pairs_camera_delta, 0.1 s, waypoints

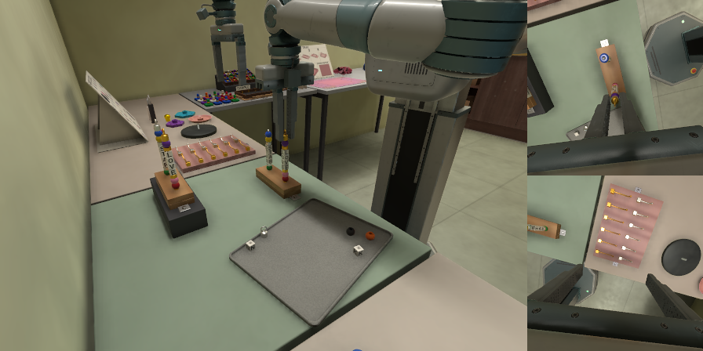R -112 -328 922, 4 88 47, -62 -35 70, 128. L 54 -104 681, 4 88 48, 91 -23 34, 20. Base. Camera 400, -4 -88 -47

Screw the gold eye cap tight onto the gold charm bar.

R: position x=+0 y=+0 z=+0 rotation rx=+0.0 ry=+0.0 rz=+0.1 | L: position x=+0 y=+0 z=+0 rotation rx=+0.0 ry=+0.5 rz=+0.3 grip=-12 | base forward=+0 left=+0 turn_left=+0.0
